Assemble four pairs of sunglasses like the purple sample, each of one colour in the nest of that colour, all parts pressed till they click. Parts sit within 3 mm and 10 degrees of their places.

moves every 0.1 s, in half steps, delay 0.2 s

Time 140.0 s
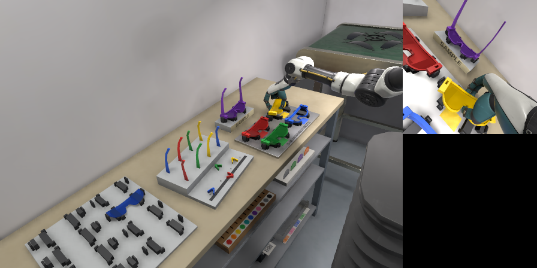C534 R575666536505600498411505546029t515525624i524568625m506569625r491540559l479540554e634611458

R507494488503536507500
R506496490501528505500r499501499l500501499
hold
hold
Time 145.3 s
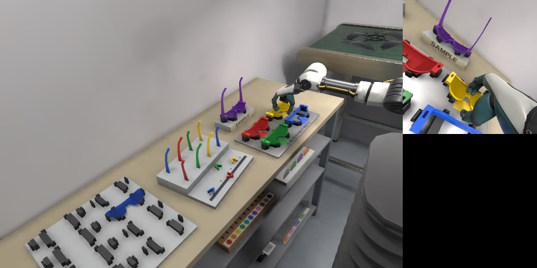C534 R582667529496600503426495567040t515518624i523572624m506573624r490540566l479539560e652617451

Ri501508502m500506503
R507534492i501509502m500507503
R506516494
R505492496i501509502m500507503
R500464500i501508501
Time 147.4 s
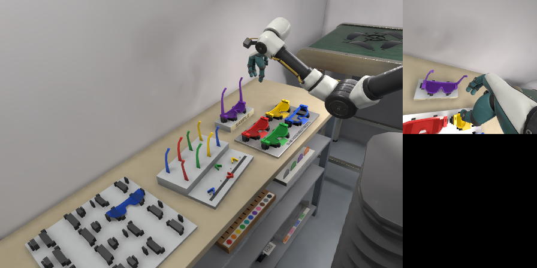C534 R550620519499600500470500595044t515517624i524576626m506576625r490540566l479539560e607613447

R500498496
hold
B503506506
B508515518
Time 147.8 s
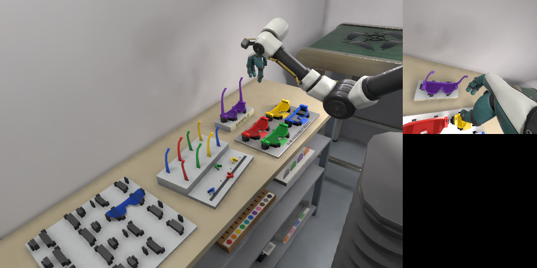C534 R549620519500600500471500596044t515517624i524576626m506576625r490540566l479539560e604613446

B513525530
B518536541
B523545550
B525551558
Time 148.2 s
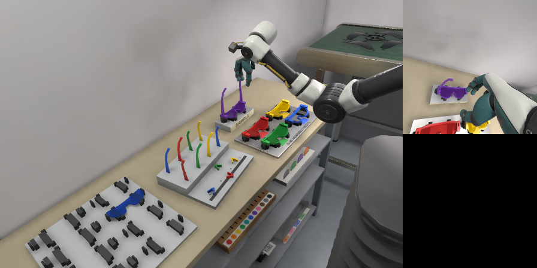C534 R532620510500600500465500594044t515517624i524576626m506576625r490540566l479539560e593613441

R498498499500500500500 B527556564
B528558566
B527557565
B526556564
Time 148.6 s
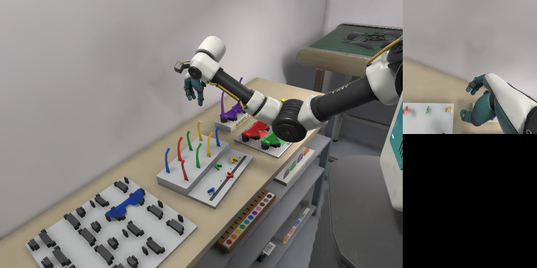C534 R483620476500600500448500586044t515517624i524576626m506576625r490540566l479539560e559613422

B524551559
B522544551
B518536542
B514527532
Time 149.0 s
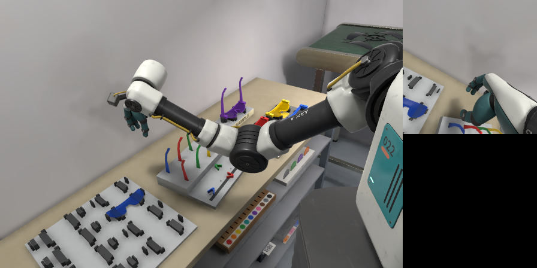C534 R442620433500600500433500574044t515517624i524576626m506576625r490540566l479539560e526613394

B508516519
hold
hold
hold
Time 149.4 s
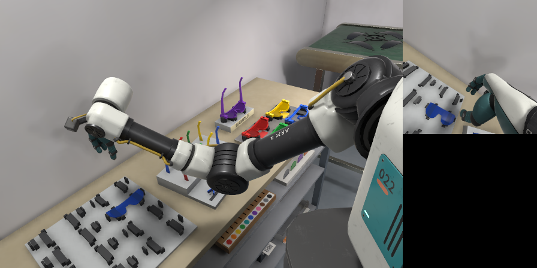C534 R426620412500600500427500569044t515517624i524576626m506576625r490540566l479539560e511613378

hold
hold
hold
hold
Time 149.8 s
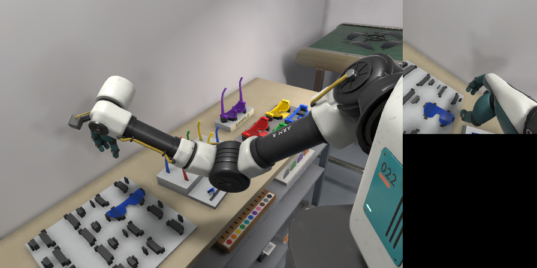C534 R427620414500600500427500569044t515517624i524576626m506576625r490540566l479539560e511613378

hold
hold
hold
R504520489500498500500
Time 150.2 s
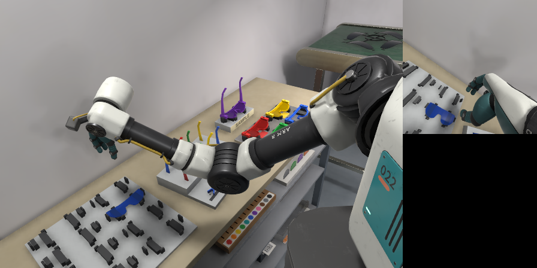C534 R427620413500600500427500569044t515517624i524576626m506576625r490540566l479539560e511613377

R507548481
R506576485500498500500
R503596495
R503608499
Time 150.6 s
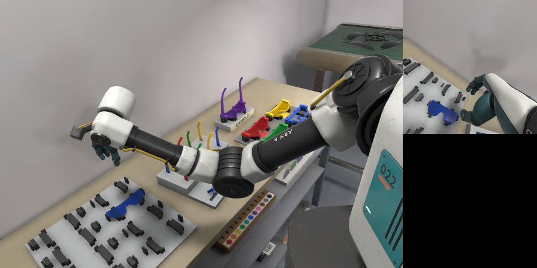C534 R428627411500600500427500568044t515517624i524576626m506576625r490540566l479539560e513616376

R503612499
R502606497
R502602497
R502576497
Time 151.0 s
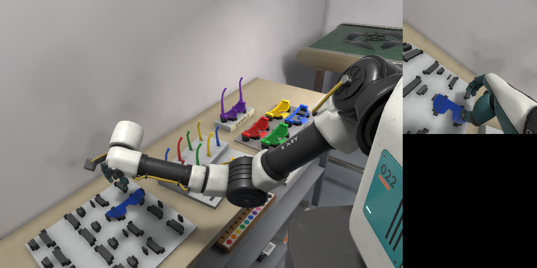C534 R428652411500600500426501568044t515518624i524576626m506576625r490540566l479539560e520622374

R504556498
R501538498
R501526498
R501512498
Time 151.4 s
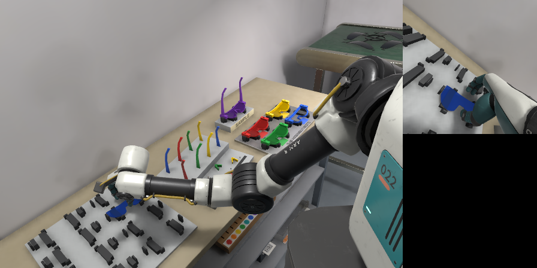C534 R428668411500600500426501568044t515517624i524576626m506576625r490540566l479539560e523625371

hold
R504500498
hold
hold
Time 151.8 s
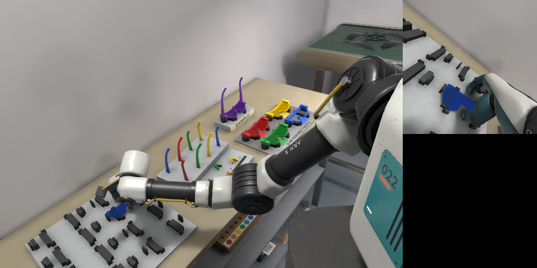C534 R427670411500600500426500568043t515518624i524575625m506576625r490540566l479539560e523625371

Rt500504500i500495500m500495500
hold
Rt500505500i500494500m500495500
Rt500504500i500494500m500495500
Rt500504500i500493499m500495500
Rt500504500i499493499m500495500
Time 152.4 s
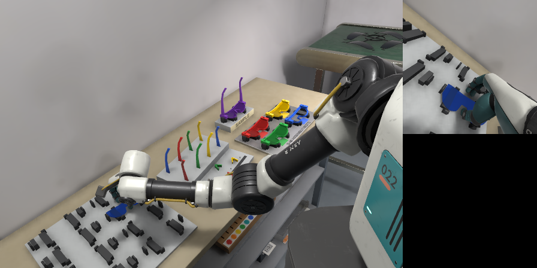C534 R427670411499600500426500568037t515521624i524573626m506571625r490540566l479539560e523625371

Rt500505500i499493499m500495500
Ri500495500m500495500
Rt500505500m500495500
Rt500506500i500496500m500495500
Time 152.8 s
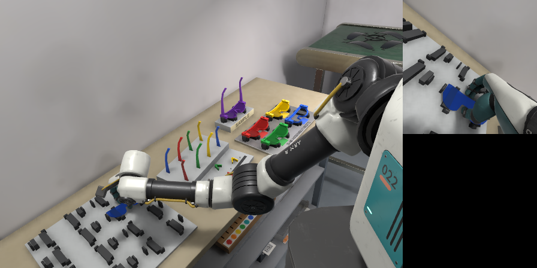C534 R428670411500600500426500568026t515524625i523566625m506564625r490540566l479539560e523625371

Rt500507500i500496500m500495500
Rt500508499i500496500m500500499
Rt500503499i500495500m500501499
Rt500508499i500499500m500497499
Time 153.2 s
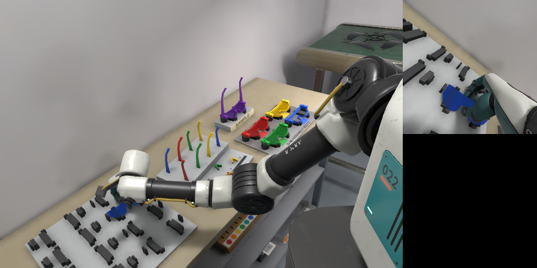C534 R428670411500600500426500568021t515525625i524561625m506560626r490540566l479539560e523625371

Rt501512498i499498499m500494499r500500498l500501498
Rt501513498i499498499r500500497l500500497
R503492499t501514497i499497499
R503472499r500500497l501500497
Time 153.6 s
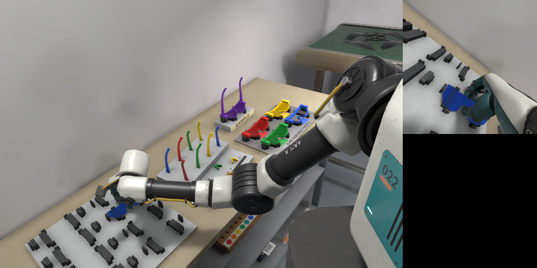C534 R428670411500600499426500568020t515525626i524560625m507560626r490540565l479539559e523625371

R501442498t501512497i499496499m499494498r500500497
R503412499t500511497i499495498l501501498
R503390499m499493497r500500497l500500498
R502378497
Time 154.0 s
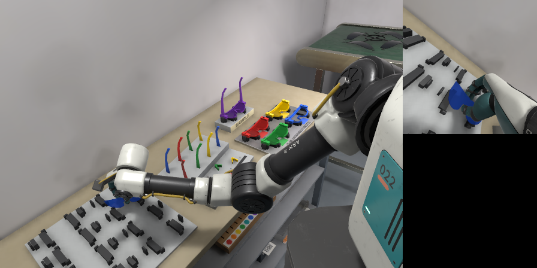C534 R428663411500600500426500568018t516528625i523560626m506561626r490540561l479539555e523625371

R505372503500494500500i501500500m500499499r500501498l500501498
R510372515500486500500t499499502i501500502m501498502r500500507l500500506
R521390538501474498500
R535410563501460498500t499500501i500497501m500497501
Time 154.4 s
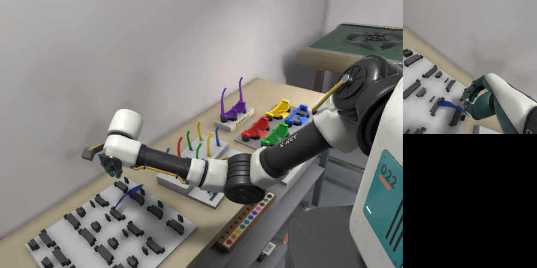C534 R428637412499600500424499565003t516538623i523556624m506554624r491540559l479540553e519621375

R543438577498448499500t500504500i500494500m500497500
R544464575498448499500t500505500i500494500
R527486541500470500500t500505500
R508494510499490502500
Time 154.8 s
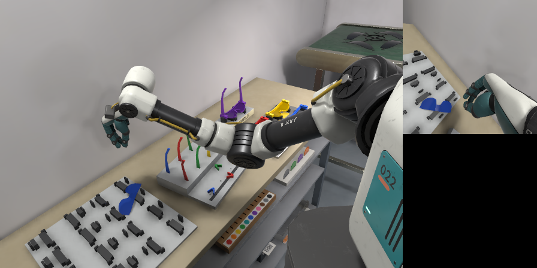C534 R435621426501600501408500539000t515538624i524553626m506551625r490540566l479539560e524612396

Rt500505498i499497498m499497498r500500499l500500499
Rt501506498i499497498r500500497l500500498
Rt501504499i499498499l500500497
Rm500498499r500500497
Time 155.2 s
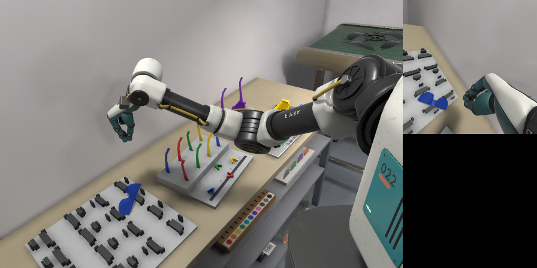C534 R437620429500600500405500530000t515541624i524550625m506551625r490540566l479539559e530608404

R503496499
Rt500499500i501505501m500497498l500500499
Rt499483503i501520504m499489486
Rt498463502i498537503m499487468r500500501l501500500
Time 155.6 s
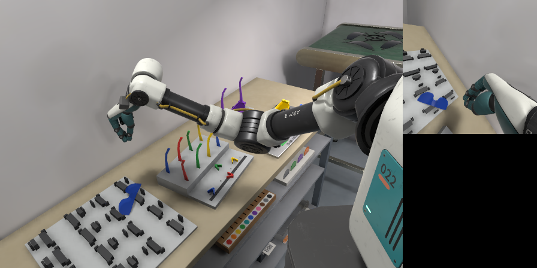C534 R437620429500600500405500531000t515541624i523551625m506550625r491540563l479539557e530608404

Rt498455499i495545498m500494457r500500502l500500502
Rt502466497i494530496m501504466r499501503
Rt502478496i495520495m501506482r500500502l500500502
Ri495511496r500500502
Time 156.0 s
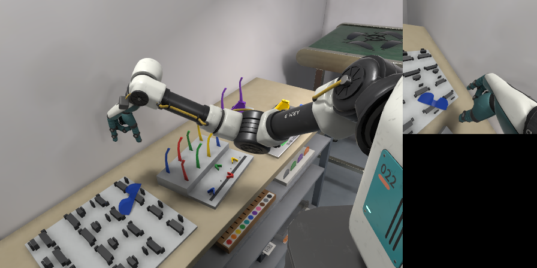C534 R437620429500600500405500531047t513503626i521591628m505538585r491540564l479539557e530608404

Rr500500501l501500501
hold
R499496490503498499500t500508501i500492500
R490498466510494499500t500516501i500489500
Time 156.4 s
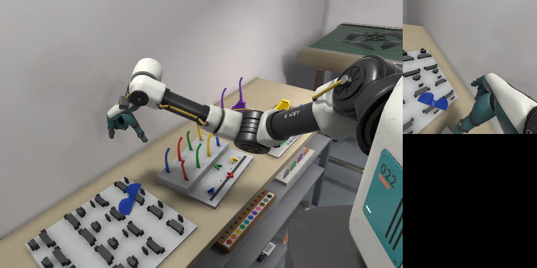C534 R437620429500600500405500531070t515488623i515601625m506543575r490540566l479539559e530608404

R478504438518488497500t500515501
R469524412525484494500t500512500i500489500
R465548407526484492500i500494500
R472580425520486493500t500507500i500494500
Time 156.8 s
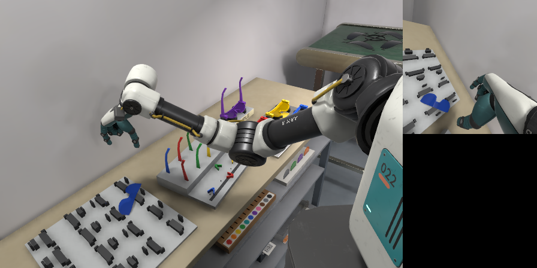C534 R434621421501600509403499525049t515503624i515590625m506543575r490540566l479539559e525612397

R485600454514490497500t500504500i500498500m500500499
R496612479t500501500
R501604494t500502500i500497500
R503580499502500501500t499500500i500499500
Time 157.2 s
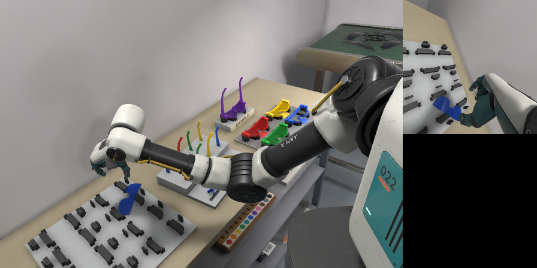C534 R428640407504597522401501516038t515510624i515583625m506543574r490540566l479539559e521621377

R501552498t500503500i500497500
R502524497t500501500i500501500
hold
Rt500499500
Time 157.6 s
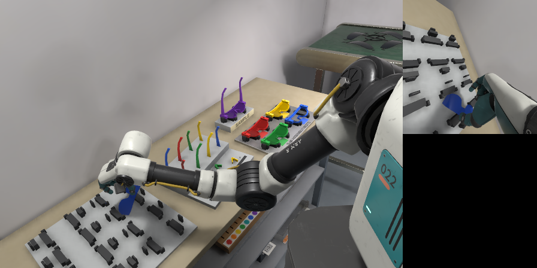C534 R428656408504597523401501516036t515511624i515581625m506543574r490540566l479539559e525625373

hold
hold
hold
R503512499
R503530499
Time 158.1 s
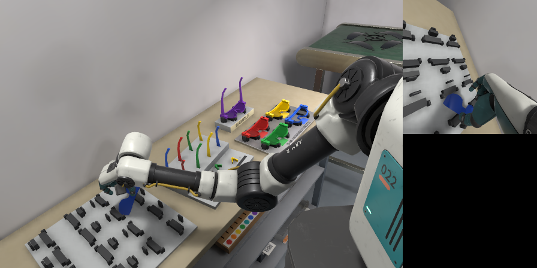C534 R428656408504597523401500516037t515511624i515583625m506543574r490540566l479539559e525626373

R504534500
R505528503
R504522505
R502518504
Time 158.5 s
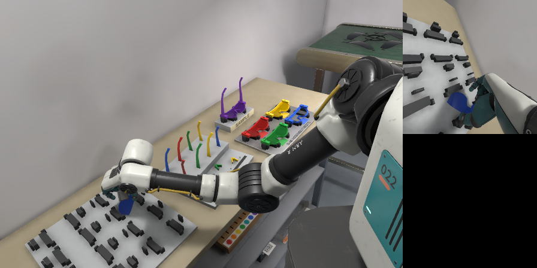C534 R429663408504597523401501516037t515511624i515583625m506543574r490540566l479539559e526626373

R502508501
hold
hold
R502496497
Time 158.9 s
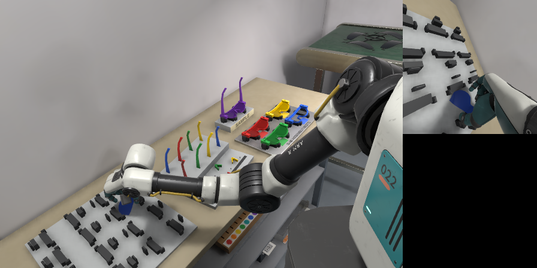C534 R429667409504597523401501516037t515511624i515583625m506543574r490540566l479539559e527627373

hold
R501496498499500502500
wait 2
R503502499
R503508499
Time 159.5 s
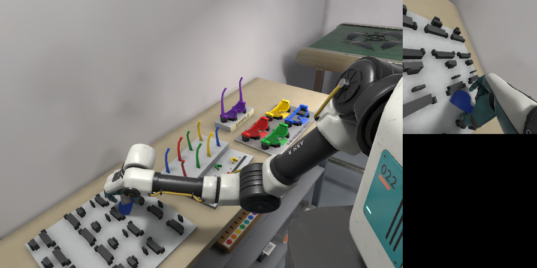C534 R429667409503597523401500516037t515511624i515583625m506543574r490540566l479539559e527627373

R502510501
R500508500
hold
hold
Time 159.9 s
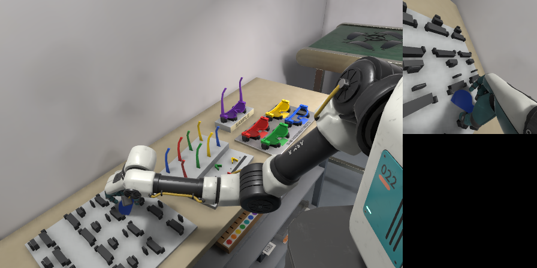C534 R429669409503597523401500516036t515512624i515583625m506543574r490540566l479539559e527627373

hold
Rt500498500
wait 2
Rt500504500i500495500
hold
Rt500504500i500495500
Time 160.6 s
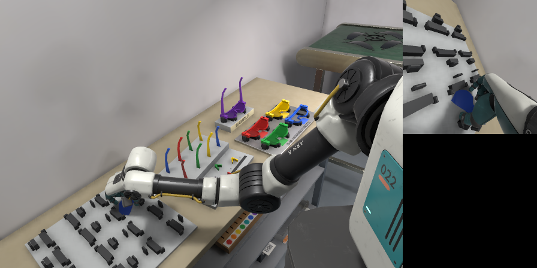C534 R429669409503597523401500516036t515512624i515583625m506543574r490540566l479539559e527627373

Rt500504500i500495500
Rt500504500i500495500
Ri500495500
Rt500499500i500499500
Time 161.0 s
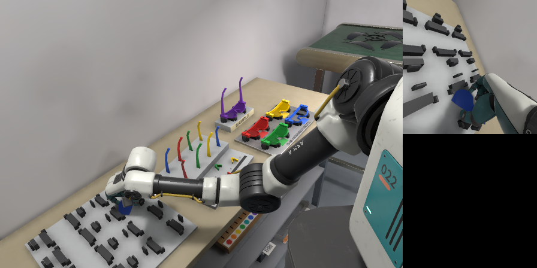C534 R429669409504597523401500516027t515517624i515576625m506543574r490540566l479539559e527627373

Rt500504499i500495499m500500499r500500499l500500499
Rt500507499i500493499m500500497r500500497l500500497
hold
Rt501508499i501493499m500500497r500500497
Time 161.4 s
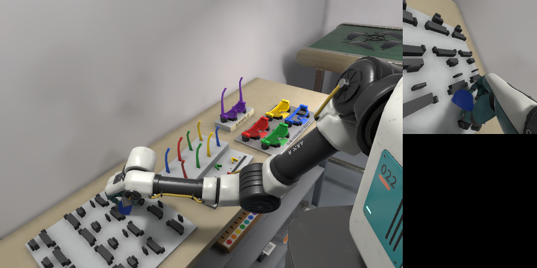C534 R429669409503597523401500516026t515518624i515574625m506543573r490540565l479539559e527627373

Rm500500497r500500497l500500498
Rt500508499m500500497l500501498
Rm500500497r500500497l500501498
Rm500500497l500501498
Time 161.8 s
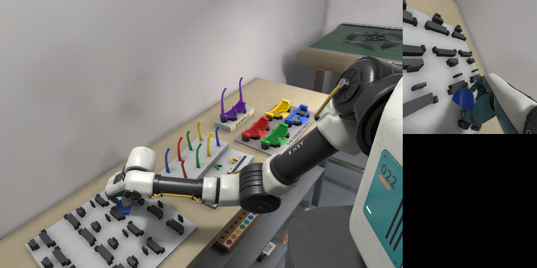C534 R429669409504597523401500516023t516519624i515572625m506543569r490540562l479540556e527627373

R501494498r500501498l500501498
R501486498
R501480498m500501498r500501499
R501480498
R502480497t500505500i500495500r499501499
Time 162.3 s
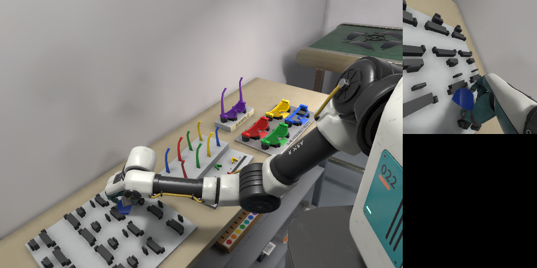C534 R429669409504597523401500516023t515520624i515572625m506543566r490541559l478541553e527627373

R502474497
R503468499
R503464499i500497500m500500501
R501470498t500502500m500500502r500500501l501499501
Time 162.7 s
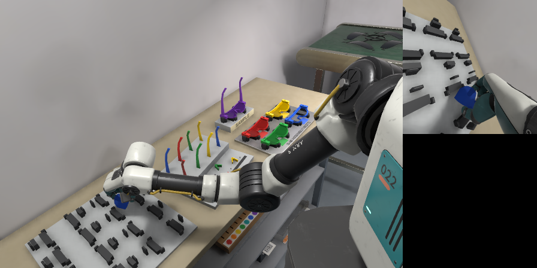C534 R429665409503597523401500516014t515526624i516565625m506544564r490542558l478541553e527627374

R501484498m500500503r500500502
Rt500503500i500498500l501499502
Ri500498500m500500502
Ri500497500r500500501
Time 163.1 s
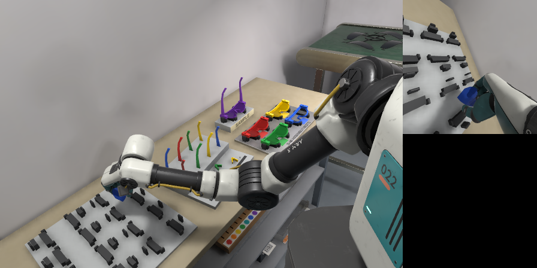C534 R429659409503597523401500516010t515528624i516563625m506544566r490541559l479541553e527626374

Rt500503499
Ri500497499
Rt500503499
Rt500503500i500497499
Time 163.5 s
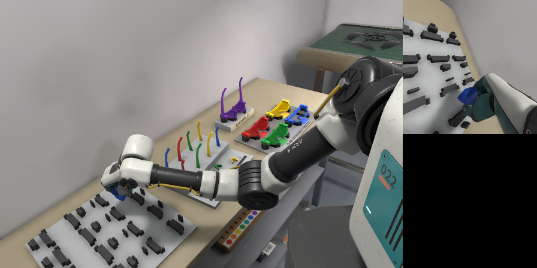C534 R429660409503597523401500516008t516530624i516561625m506544567r490541560l479540555e526626374

Rt500501501i500499501m500500507r500499506l500499505
Rt500501501
Rt499502501i500499501
Rt499503500i500497500
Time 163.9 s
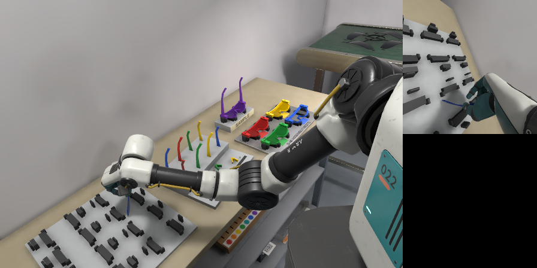C534 R429660409503597523401500516003t516533623i516558624m506544569r490541562l479540556e527626374

Rt499504500i500496500
Rt500505500i500496500
Ri500496500
Rt500504500i500496500
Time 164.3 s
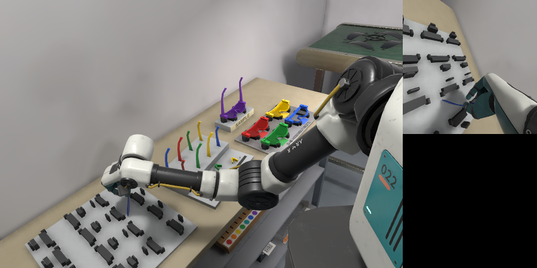C534 R429660409503597523401500516000t515536624i516556625m506544574r490540566l478539560e527626374

Rt500502499i500498499
Rt501505498i501495498m500500498r500500498l500500498
Rm500500497r500500497l501500497
R501492498t500504499m500500497r500500497
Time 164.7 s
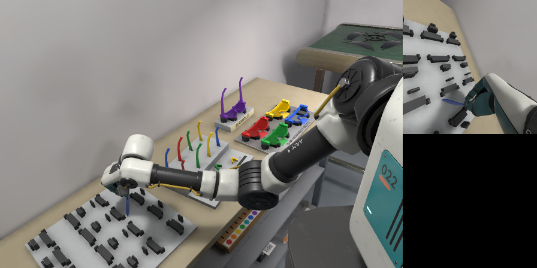C534 R429659409503597523401500516000t515539624i516552626m506544574r490540566l478539560e526626374

Rm500500497r500500497l501500497
R502492497m500500497l500501498
Rm500500497r500501498
hold
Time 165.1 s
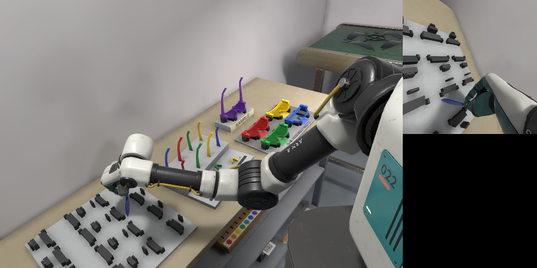C534 R429659409503597523401500516000t515540624i517552625m506544571r490540563l479539557e526626375

Rr500501499
hold
hold
hold
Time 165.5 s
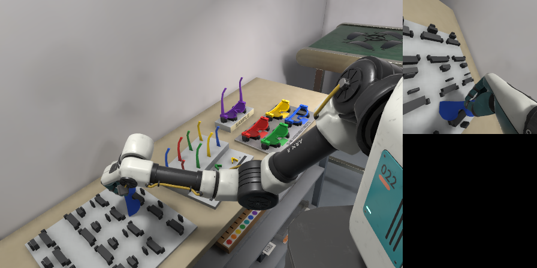C534 R429659409503597523401500516000t515540624i517552625m506544568r490541561l479540555e526626374

Rt500501500i500502501
Rt499487503i498517504m500500501
Rt500473504i498536503m500500503r500500502l500500501
Rt500456500i499540499m500500505l500500502
Rt502467498i500535495m500500505r500501503
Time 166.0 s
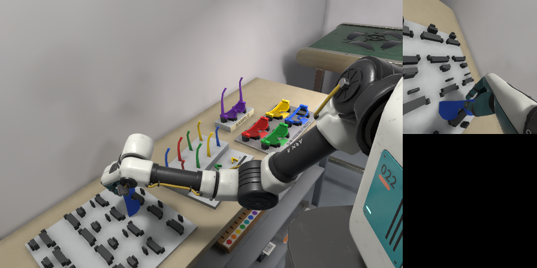C534 R429659409503597523401500516004t515534626i516562628m506544569r490541561l479540555e526626374

Rt500473495r500500502l500500502
Ri500511497r500500502l500500502
hold
Rt500497499r500499501
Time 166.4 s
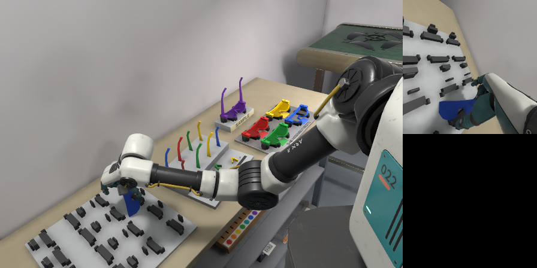C534 R429659409503597523401500516065t515493624i515603624m506544574r490542564l478540558e526626374

R501494498501498498500t500512501i500485502r500499501l501499501
R500490500501488491500t500516500i500482498r500499501
R499486502502478485500t500515497i500484495
R500490504501474482500t500511491i501487483
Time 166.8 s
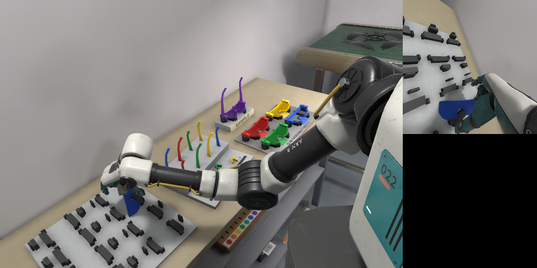C534 R429659409505597523401501514061t515495624i515597625m506544574r490541565l479540559e526626374

R501494503502470480500t501512484i501489485
R499496502503468479500t501511486i501490490
R499498502503468479500t501511491i500497497
R500502504502470478500t500503497i501496500
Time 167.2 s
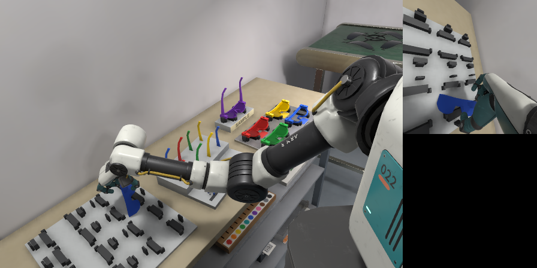C534 R429658411513596526401515493033t516513612i516577609m506544574r490540566l479539559e521621377

R501510503502472480500t500505499
R500524500501480487500t500501499i501498499m500500499r500500499
R501530498501488491500t500499500i500499500m500499500r499500500
R503518499t500499500i500498500r499500500
